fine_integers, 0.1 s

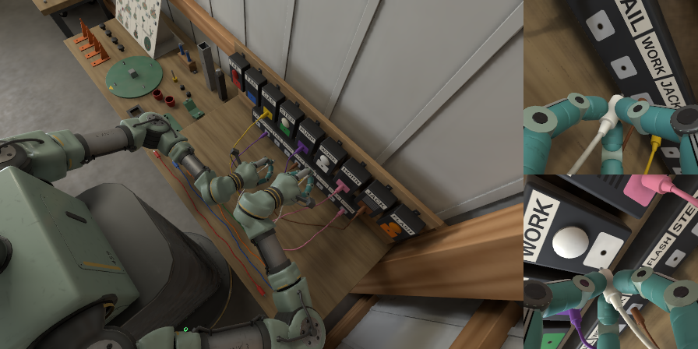R 619 -147 185, 91 -1 -41, -41 1 -91, 8, tips 0 -13 145, 11 4 145, -11 4 145. L 596 -1 65, 91 -1 -41, 41 0 91, 8, tips 0 13 144, 11 -5 145, -11 -5 144. Base. Camera 298 -285 894, 28 30 -91, 76 -65 2
61918,-14680,18490,-15065,15268,-9838,812,0,-1257,14491,1133,436,14499,-1081,383,14480,59587,-80,6547,15141,15089,9730,803,0,1275,14434,1077,-483,14459,-1054,-458,14425,0,0,0

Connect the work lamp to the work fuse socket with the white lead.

63125,-14739,16929,-15082,15181,-9839,1979,0,1143,12991,-1767,-1264,12099,1819,-1217,12180,62711,-118,4990,15152,15082,9713,2502,0,-1356,12681,-2136,1268,11650,2111,1253,11745,6,6,2
